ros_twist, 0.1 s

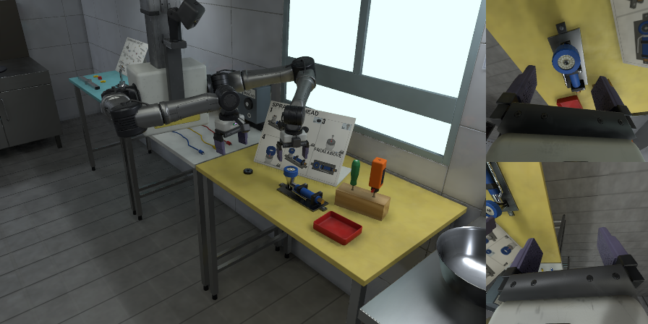R 510 53 291, 3 6 -100, 27 -96 -5, 94. L 472 339 163, 0 0 -100, 28 96 0, 94. Base. Camera 1659 -509 884, -79 41 -46, 47 88 -1

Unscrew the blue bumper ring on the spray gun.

right_twist: {linear: {x: 0.000, y: 0.000, z: 0.000}, angular: {x: 0.00, y: 0.00, z: 0.00}}
right_gripper: {position: 0.094}
left_twist: {linear: {x: 0.010, y: -0.006, z: -0.070}, angular: {x: 0.00, y: 0.00, z: 0.00}}
left_gripper: {position: 0.076}
cmd_vel: {linear: {x: 0.000, y: 0.000}, angular: {z: 0.00}}
